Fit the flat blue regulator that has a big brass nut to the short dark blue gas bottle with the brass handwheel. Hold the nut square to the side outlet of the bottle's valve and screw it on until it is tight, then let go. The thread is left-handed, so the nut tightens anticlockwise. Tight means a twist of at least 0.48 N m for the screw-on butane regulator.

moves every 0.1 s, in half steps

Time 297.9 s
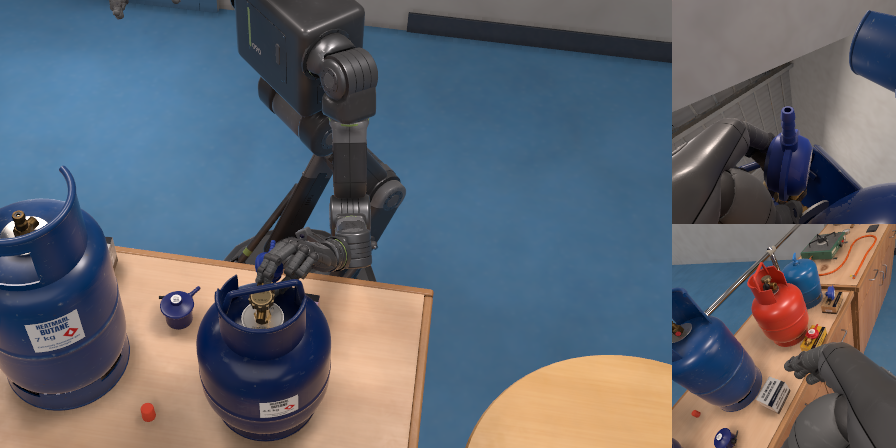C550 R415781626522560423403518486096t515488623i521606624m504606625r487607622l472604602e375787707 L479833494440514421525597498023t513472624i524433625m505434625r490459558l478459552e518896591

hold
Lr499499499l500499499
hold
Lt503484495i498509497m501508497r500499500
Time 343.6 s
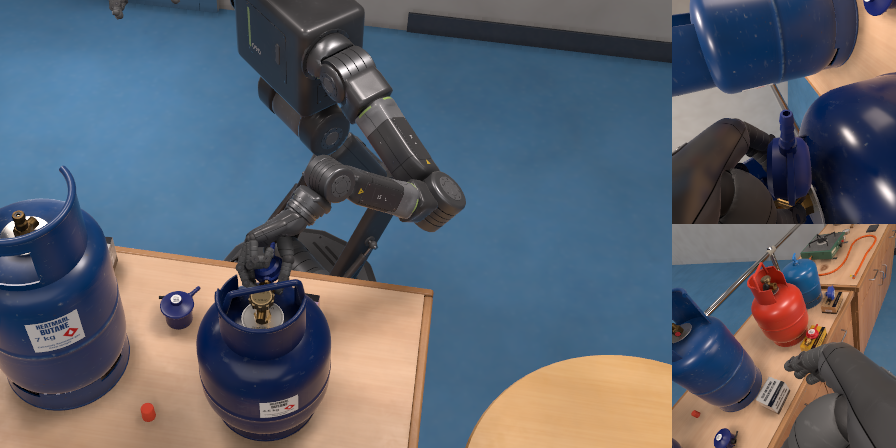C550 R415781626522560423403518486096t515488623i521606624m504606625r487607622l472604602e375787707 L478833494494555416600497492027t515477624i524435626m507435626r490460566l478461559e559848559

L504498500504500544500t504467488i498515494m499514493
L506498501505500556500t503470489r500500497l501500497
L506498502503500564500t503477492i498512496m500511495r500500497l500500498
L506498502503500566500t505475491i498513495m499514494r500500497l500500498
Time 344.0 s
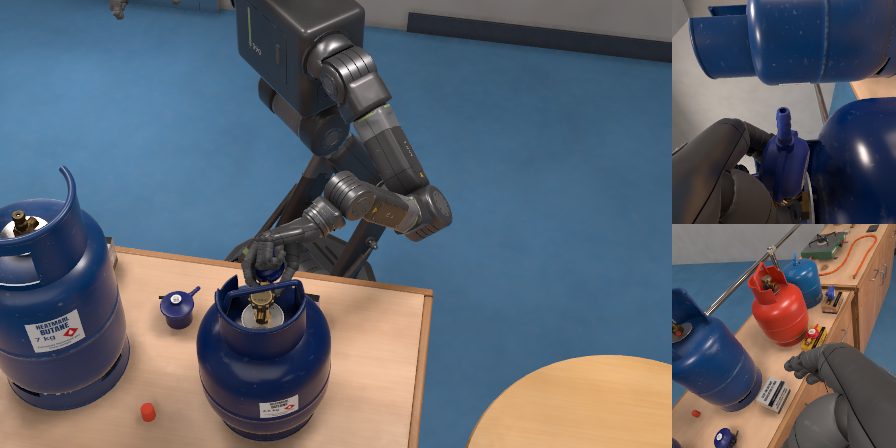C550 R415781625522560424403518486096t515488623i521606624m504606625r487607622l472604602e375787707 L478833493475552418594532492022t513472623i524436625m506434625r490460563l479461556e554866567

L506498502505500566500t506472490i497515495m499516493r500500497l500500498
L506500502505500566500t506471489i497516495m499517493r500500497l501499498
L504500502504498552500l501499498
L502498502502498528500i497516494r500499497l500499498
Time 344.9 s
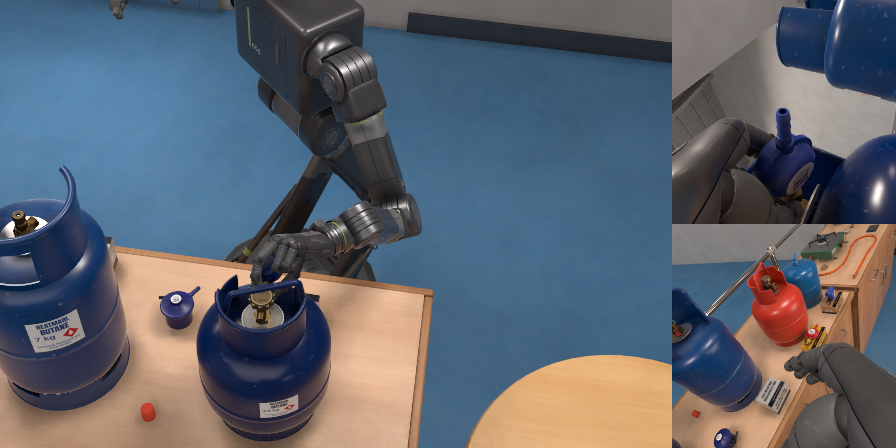C550 R415781626522560423403518486096t515488623i521606624m504606625r487607622l472604602e375787707 L478833493454538420569572494022t513472623i524436625m506434625r490458557l478458552e544884578

L502496502500500498500t502492498i499504499m500504498r501500500l500501500
Lt500501500i500499500m500499500
L500496502500500494500t500501500i500499500m500499500
L500496502499502488500t500502500i500499500m500499500
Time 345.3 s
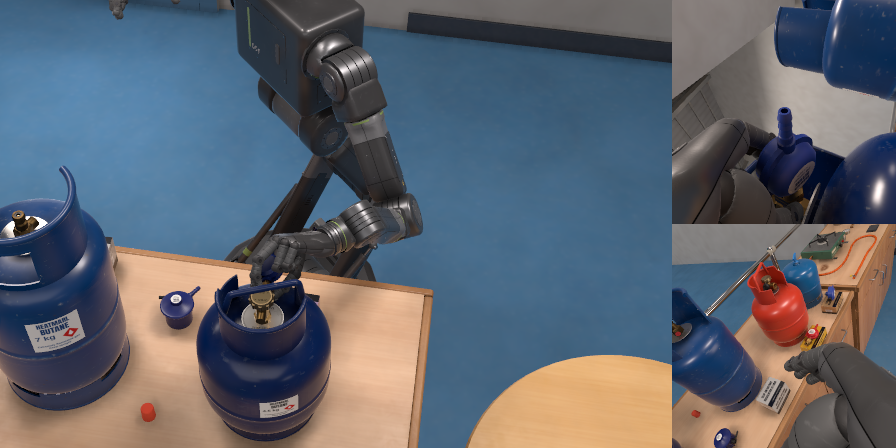C550 R415781626522560423403518486096t515488623i521606624m504606625r487607622l472604602e375787707 L478833493455539420571570494027t514474624i525434626m506433625r491459557l478459552e544883578

L498496502500502476500t500502500i499499500m500498500
L496496502501502462500t500505500i499494500m500494500r499501502l501500501
L494494502502504450500i499493499r500502503l501502503e538432451
L492496503501504442500t501503501m500497500r499501506l501501505
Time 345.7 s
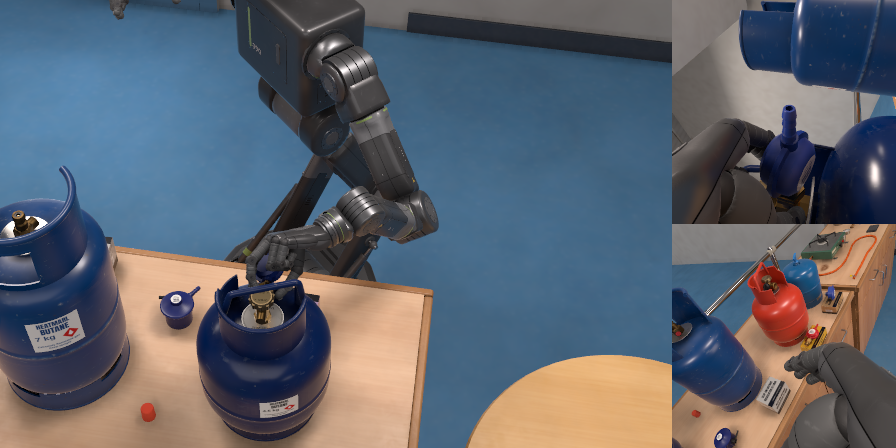C550 R415781626522560423403518486096t515488623i521606624m504606625r487607622l472604602e375787707 L478833493465550421587548493037t514479624i524428625m507427625r491460559l479461554e550874571

L490496503503504438500i500498500r500500504
L490496503503502438500r500500503l500501503
L492496503503502440500t501500500r500500502l500500502
L492496503501500444500i500501500r500500502l500500502
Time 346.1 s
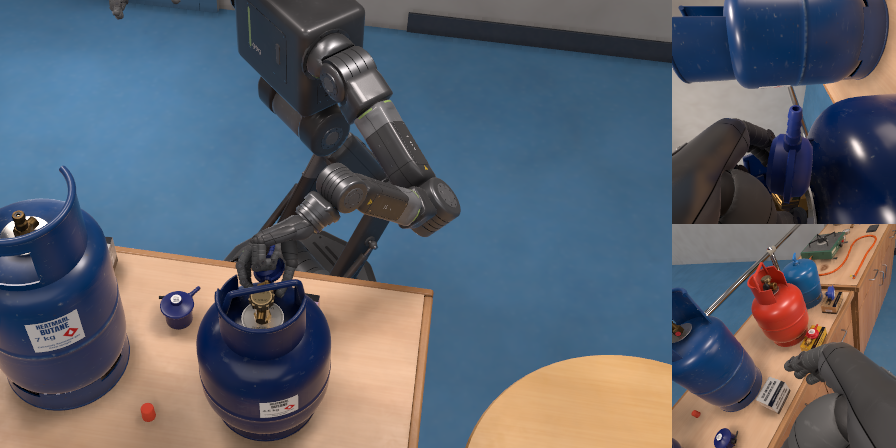C550 R415781626522560423403518486096t515488623i521606624m504606625r487607622l472604602e375787707 L478833493489562422599508492037t515479625i524427625m507428625r490460564l479461558e558853560

L494498502501500462500r500500502
L496498502r500500502l500500502
Lm500498500
L498498500m500497500
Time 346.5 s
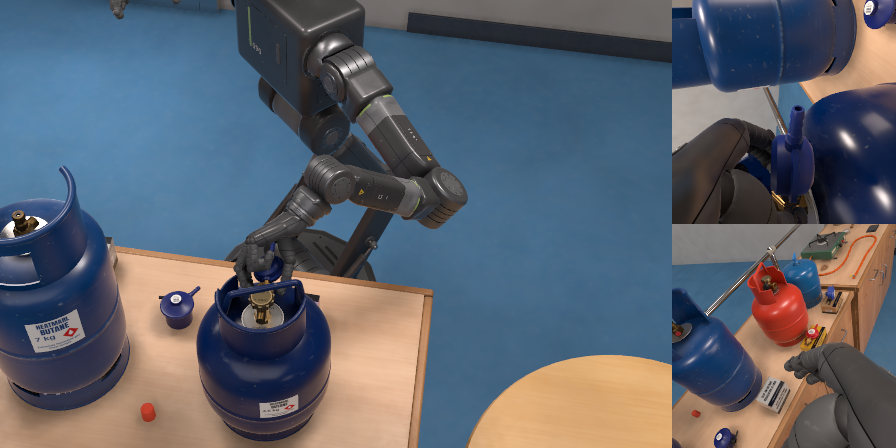C550 R415781626522560423403518486096t515488623i521606624m504606625r487607622l472604602e375787707 L478833493496563422600496492036t515479624i524427625m506429625r490460566l479461560e559843557

hold
Lt500495500i500505500m500504500
hold
L496498502500500502500t500495500i500505500
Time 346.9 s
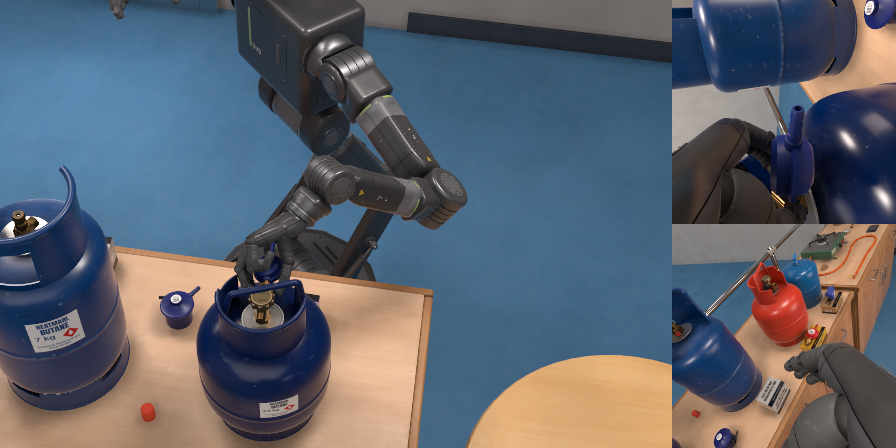C550 R415781626522560423403518486096t515488623i521606624m504606625r487607622l472604602e375787707 L478834493496563422600496491029t515476624i524431625m507432625r490460566l479461560e559843557

Lt500495500i500505500m500504500
L500498502500500506500t500501500i500505500m500504500
L500496502501500510500t500501500i500505500m500499500
L500498502501500518500t501491498i499503499m500503499l500500499
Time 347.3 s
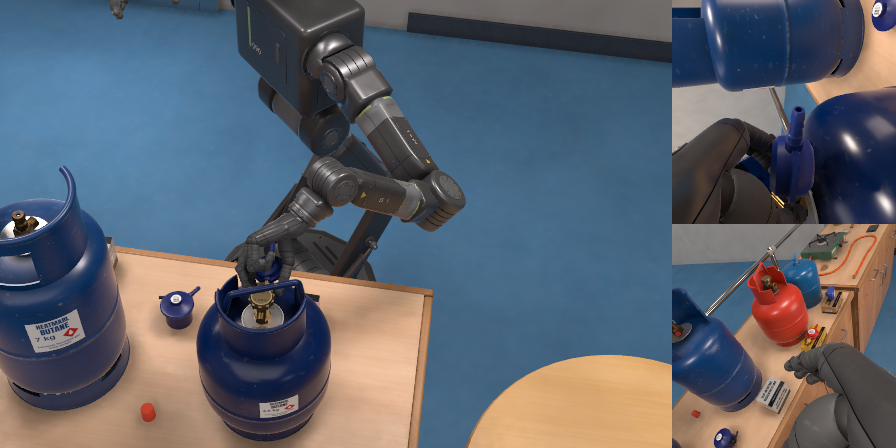C550 R415781626522560423403518486096t515488623i521606624m504606625r487607622l472604602e375787707 L478833493492563423600501491028t515477625i524435626m507433625r490460566l479461560e559845558

L502498502502500528500t502475493i498509497m499509496r500499498l501499498
L504498502503500534500t503470490i498512496m499513495r500500497l501500497
L504498502503500536500l501499497
L502496500503500536500t505471489i498514495m499516493r500500497
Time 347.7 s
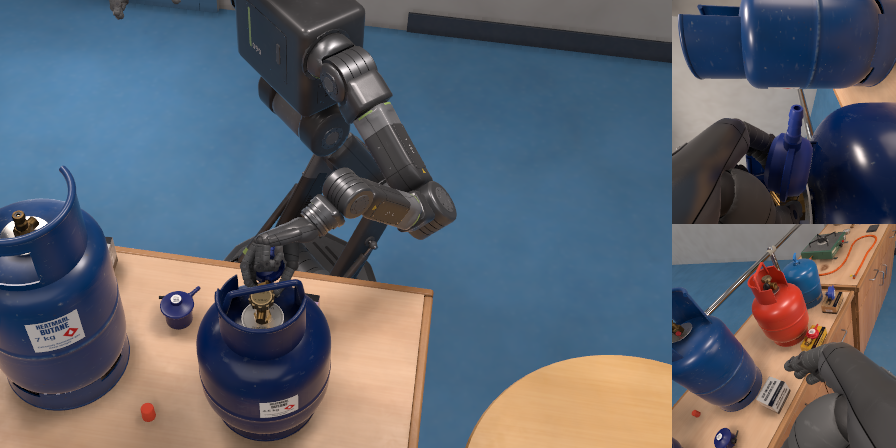C550 R415781626522560424403518486096t515488623i521606624m504606625r487607622l472604602e375787707 L478834493478561424597524491023t513472624i524436625m506433625r491460563l479460557e556857562

L502496500503498536500t506468487i498516494m499518492r500500497l500500498
L502498500503498538500t507465485i497517493m499520491l500500498
L502498500501500538500r500500497l500500498
L502498502501500538500l500499498
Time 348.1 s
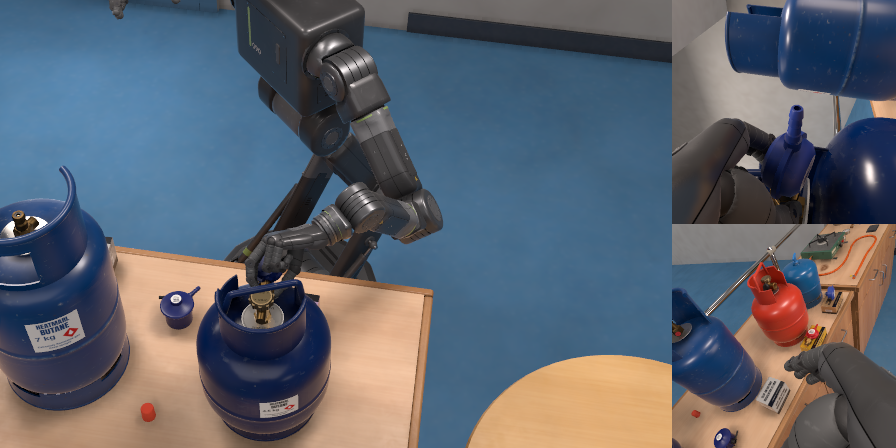C550 R415781626522560423403518486096t515488623i521606624m504606625r487607622l472604602e375787707 L478834493463555425587548492022t513472624i523436625m507433625r491460560l479460554e552869568

L502498500503500536500r499499497l500499498
L502498500503498538500
L502498500503498538500t508465485i498517494l500499498
L502498500503500538500r500499498
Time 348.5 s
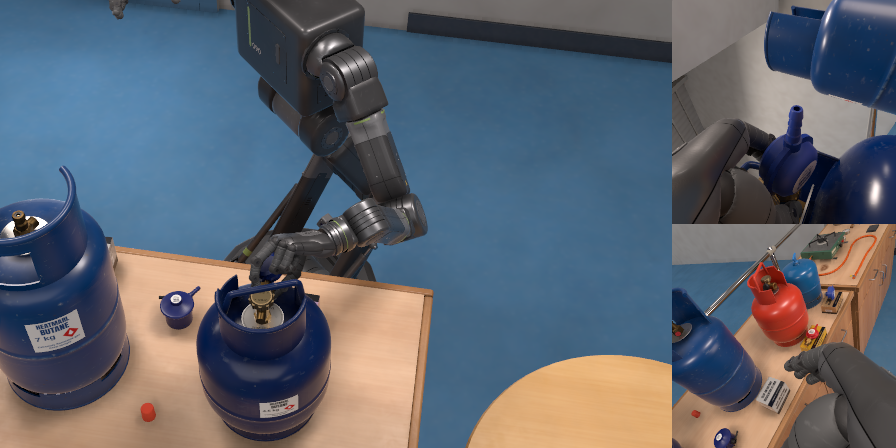C550 R415781626522560423403518486096t515488623i521606624m504606625r487607622l472604602e375787707 L478834493450546426573569494022t513472624i524436625m507433625r490459557l478459552e546879574

L502500500503500538500
L502500502503500534500
L502500502502498528500r500498499
L500498500502498522500
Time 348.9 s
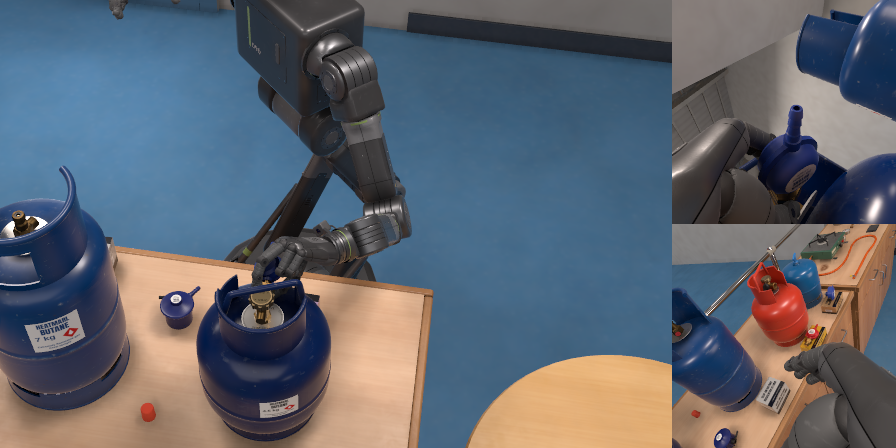C550 R415781626522560423403518486096t515488623i521606624m504606625r487607622l472604602e375787707 L478834493442536427557582496022t511471623i524436625m507431626r490458556l478459551e539886579

L500498500499500518500t511466485m498522489
L502496500499500516500
L500496500501500514500
L500496500501500514500
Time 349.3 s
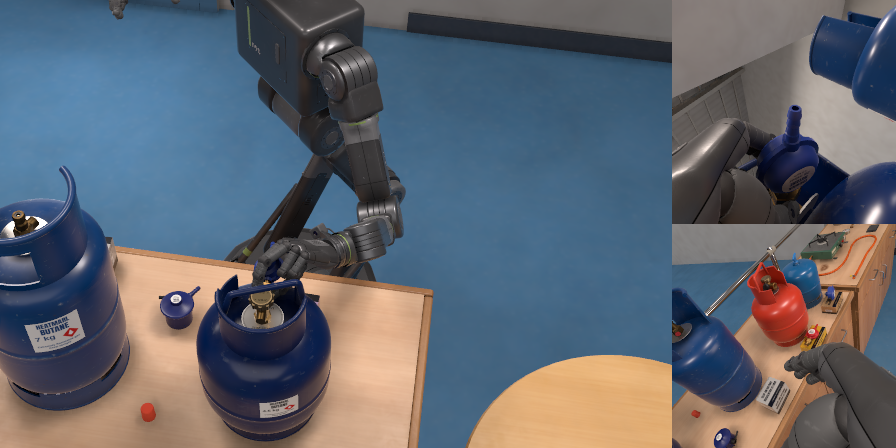C550 R415781626522560423403518486096t515488623i521606624m504606625r487607622l472604602e375787707 L478834494439532427549587496022t511471623i524436625m507431626r490457556l478459551e535889582

L500496500501500512500t513467486
L502496500499500510500
L502496500499500510500
Lt515467485m498524488
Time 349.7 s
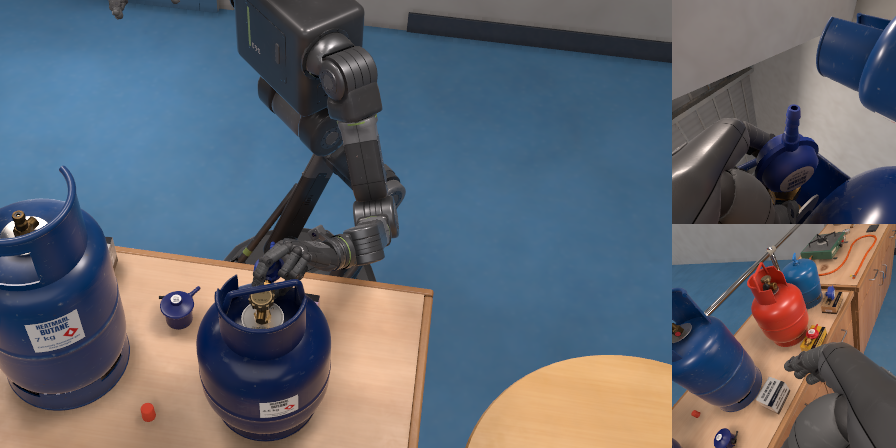C550 R414781626522560423403518486096t515488623i521606624m504606625r487607622l472604602e375787707 L478834494438529427545589496022t510470623i524436625m507430626r490457556l478459551e533890583

L500494500501500508500
hold
Lt516466485
Lt514466486i496519493m502520491
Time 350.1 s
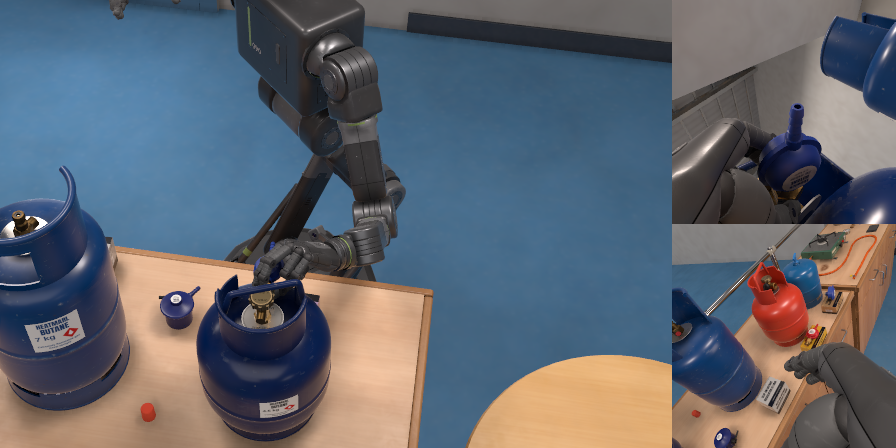C550 R415781626522560423403518486096t515488623i521606624m504606625r487607622l472604602e375787707 L479834493438527427544590497022t513471623i526435626m504433624r490457556l478459551e533890583

L498496502
Lt514467486i495520492
hold
hold
L494498504
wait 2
L494498504500502504500
L494498504500502506500t514466485i495521491
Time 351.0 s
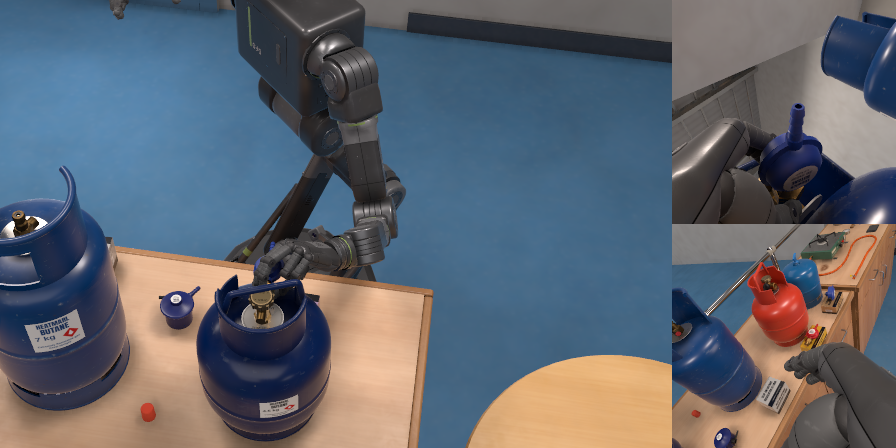C550 R415781626522560423403518486096t515488623i521606624m504606625r487607622l472604602e375787707 L479834493438527427544590496022t513471623i525435626m505433624r490457556l478459551e532890583

hold
L494498504500502506500
L494498504500502506500
hold
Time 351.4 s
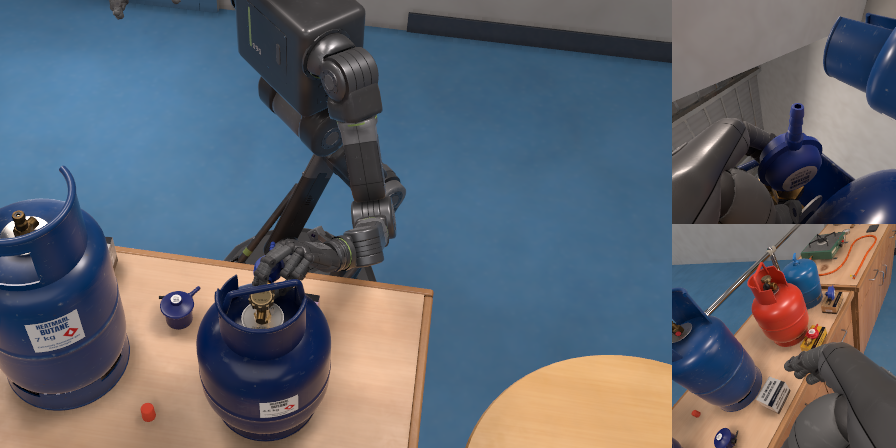C550 R415781626522560423403518486096t515488623i521606624m504606625r487607622l472604602e375787707 L479834493437526427542591496022t513471623i525435626m505433624r490457556l478459551e532891584

L494498504502502506500
L494498504501502508500
Lt516466485i495522490
hold
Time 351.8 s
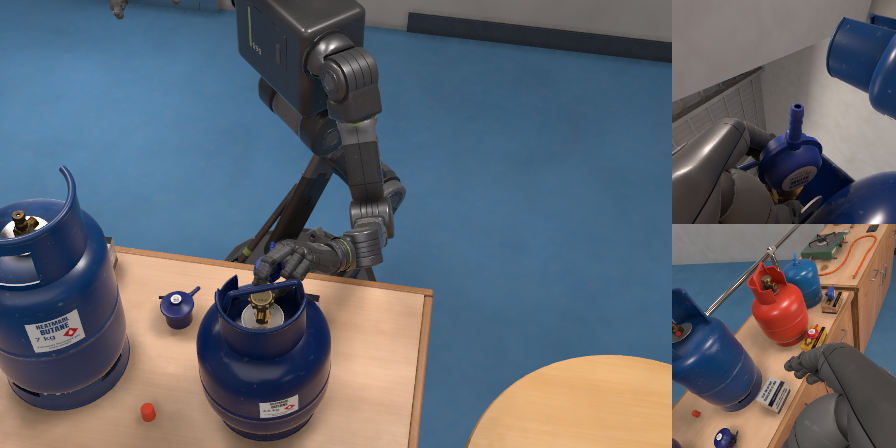C550 R415781626522560423403518486096t515488623i521606624m504606625r487607622l472604602e375787707 L478834493437525427540592497023t513471623i525434626m505433624r490457556l478459551e531891584

hold
hold
L494498504502502506500
L494498504503502508500
L494498504501502508500
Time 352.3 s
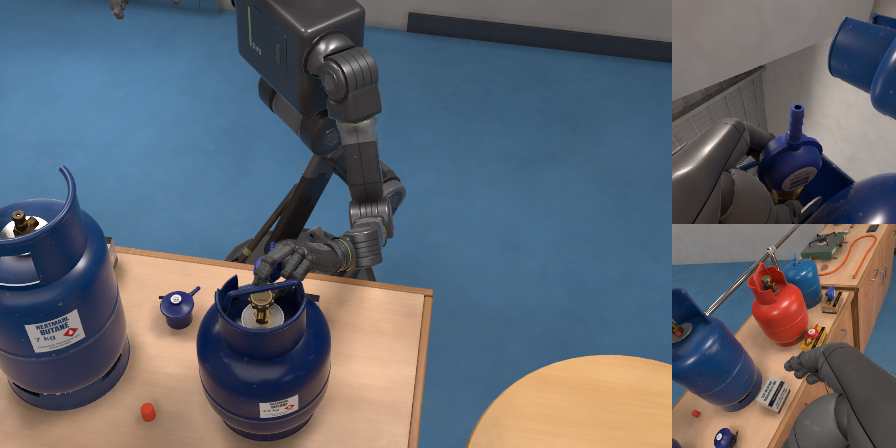C550 R415781626522560423403518486096t515488623i521606624m504606625r487607622l472604602e375787707 L478834493436525427539592497023t513471623i524434626m505433624r490457556l478459551e530891585

hold
L494498502501502508500
hold
L494498502501502508500
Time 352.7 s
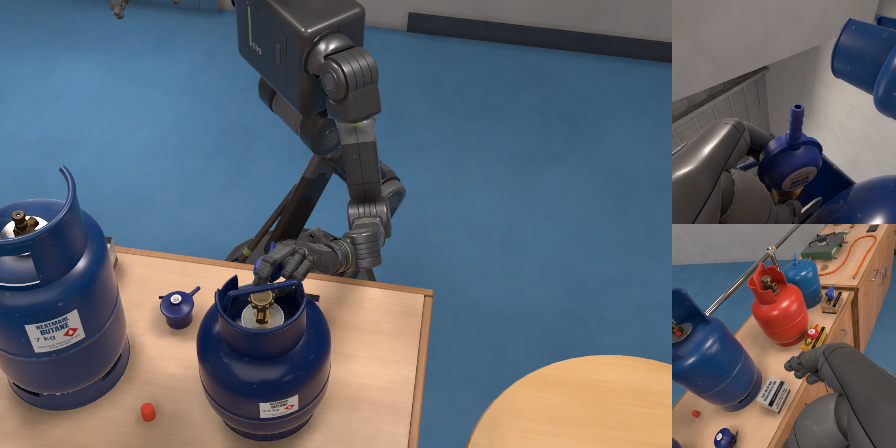C550 R415781626522560423403518486096t515488623i521606624m504606625r487607622l472604602e375787707 L478834493436523427537593497023t513471623i524434626m505433624r490457556l478458551e529892585

hold
hold
L494496502500502500500t513474491i497518494m500515494
L494496502500502496500t505491498i499506498m500505498
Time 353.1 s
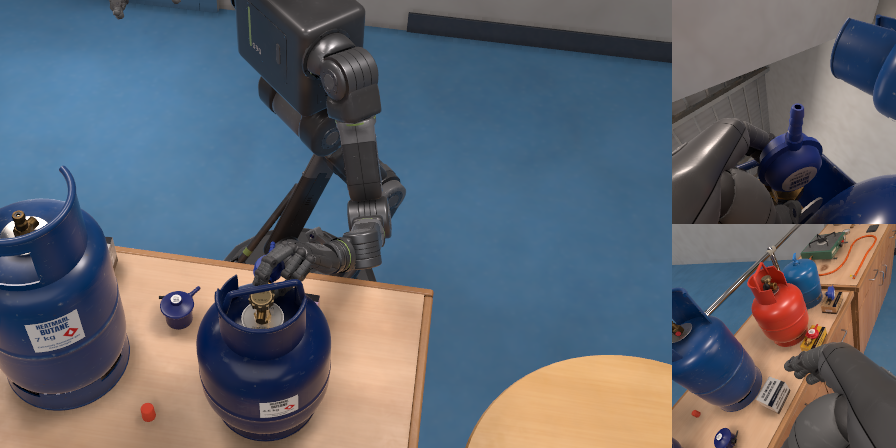C550 R415781626522560423403518486096t515488623i521606624m504606625r487607622l472604602e375787707 L478834493436524427538592497023t513472623i524434626m505433624r490457556l478458551e529892585

L494496502499502492500t500501500i500499500m500499500
L494496504499502488500t500501500i500498500
L501492514499502486500t500501500i499498500m500498500
L512490523499500488500t501501500i500498500m500497500
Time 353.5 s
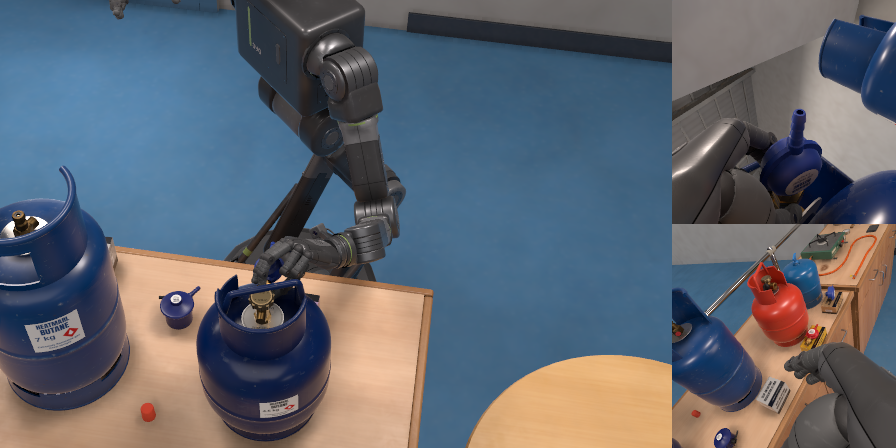C550 R415781626522560423403518486096t515488623i521606624m504606625r487607622l472604602e375787707 L479833495438529427546589496029t512475624i524432626m505431625r490457556l478458551e533890583

L527482536499500492500t501505500i500494500m500494500r500501501l500501501
L536476547500500494500t502509500i500492500m501492501r500501502l500501504
L539462559501502486500t502507500m501495500r500502506l500501503
L537452563500502476500m501498500r500501504l501501506
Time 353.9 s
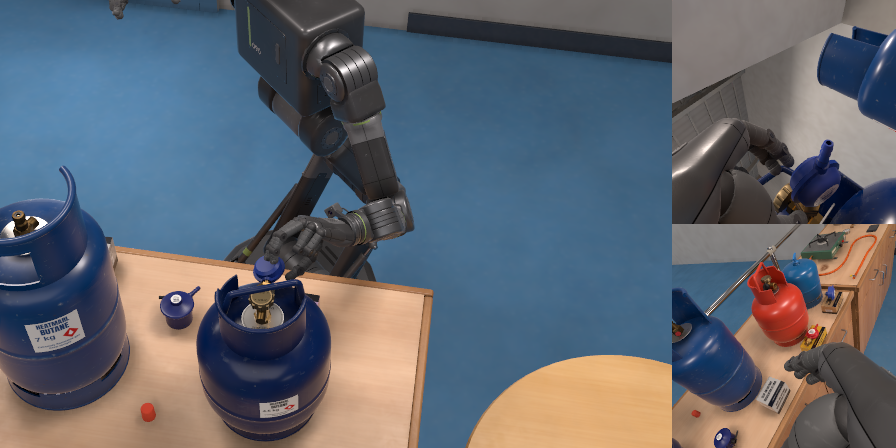C550 R415781626522560423403518486096t515488623i521606624m504606625r487607622l472604602e375787707 L486828504440534427553585496044t514482624i524424626m506424625r490459560l478460554e541889586

L531444562499502466500r500503504
L523446556499502462500r500501505l501501504
L518446551499504462500i500501500l500500502
L516448547499504462500r500499503l500500501
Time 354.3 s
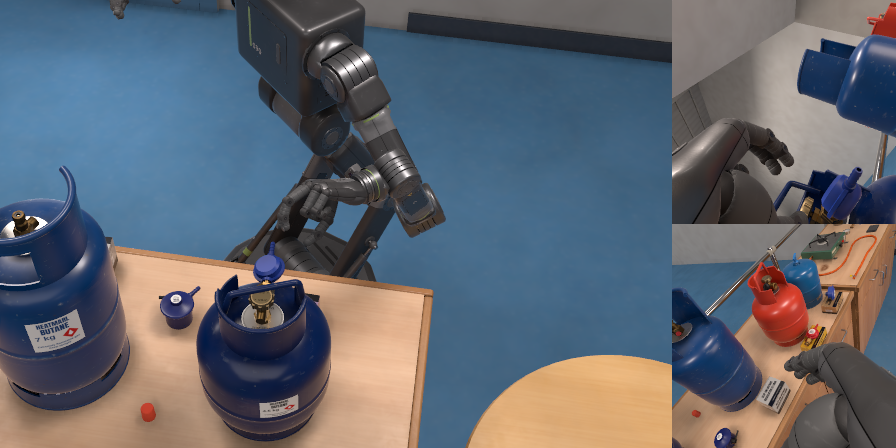C550 R415781626522560423403518486096t515488623i521606624m504606625r487607622l472604602e375787707 L492818515449547428572569494044t514483624i524424626m506424625r490460565l479461559e555878580

L514452543501502466500
L511458539500502470500r500500501
L509466531500502476500
L506474526500502480500
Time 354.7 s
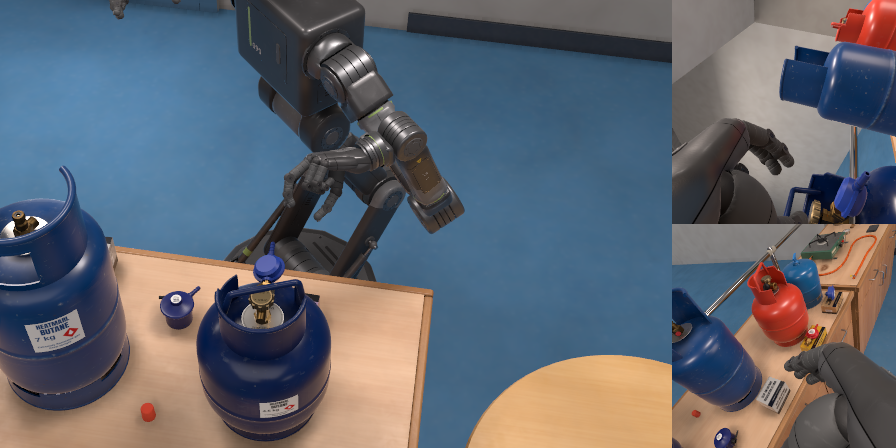C550 R415781626522560423403518486096t515488623i521606624m504606625r487607622l472604602e375787707 L495811522458556429584553493044t515483624i524424626m506424625r490460566l479461559e562865572

L503484514501500488500
hold
hold
hold
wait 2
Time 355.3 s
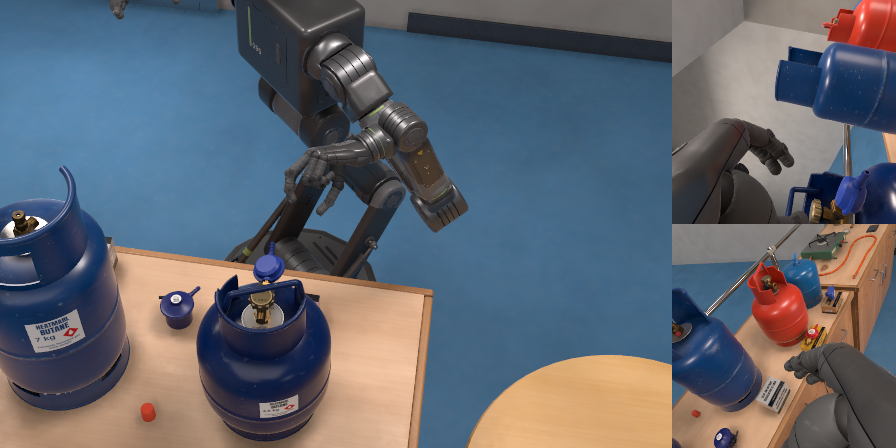C550 R415781626522560423403518486096t515488623i521606624m504606625r487607622l472604602e375787707 L495810523461558429586550493044t515483624i524424626m506424625r490460566l479461559e564861570

L498500500
hold
hold
hold
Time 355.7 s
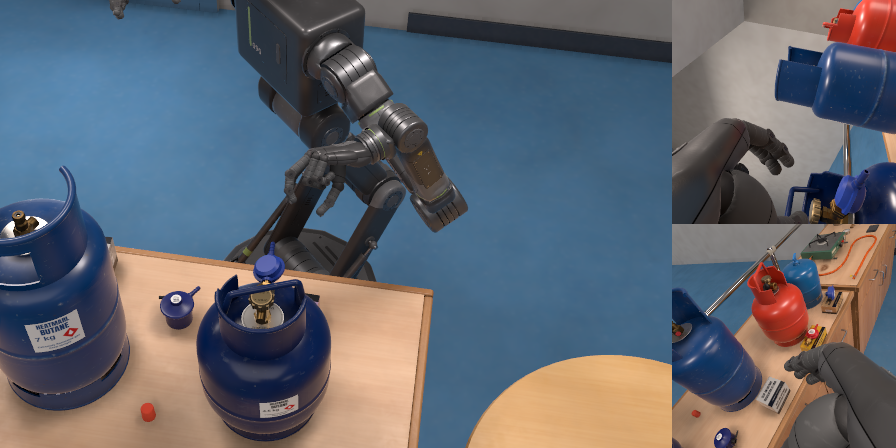C550 R415781626522560423403518486096t515488623i521606624m504606625r487607622l472604602e375787707 L496810523461558429586550493044t515483624i524424626m506424625r490460566l479461559e564861570

hold
hold
hold
hold
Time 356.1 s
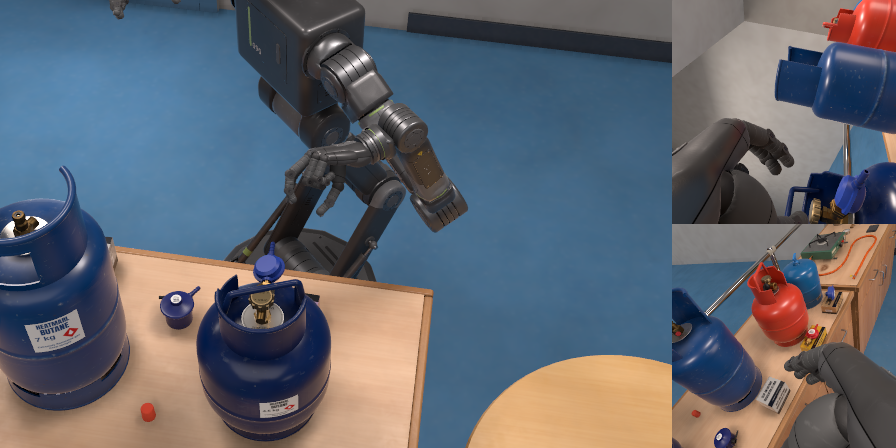C550 R415781626522560423403518486096t515488623i521606624m504606625r487607622l472604602e375787707 L496810523461558429586550493044t515483624i524424626m506424625r490460566l479461559e564861570

hold
hold
hold
hold
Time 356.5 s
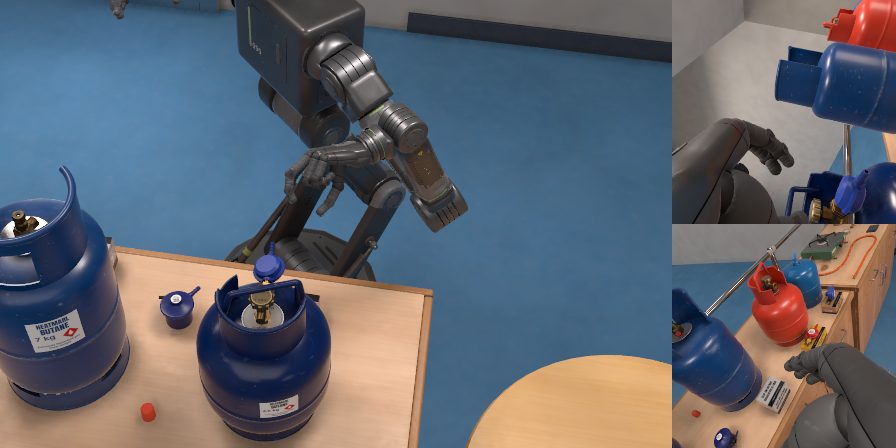C550 R415781626522560423403518486096t515488623i521606624m504606625r487607622l472604602e375787707 L496810523461558429586550493044t515483624i524424626m506424625r490460566l479461559e564861570

done
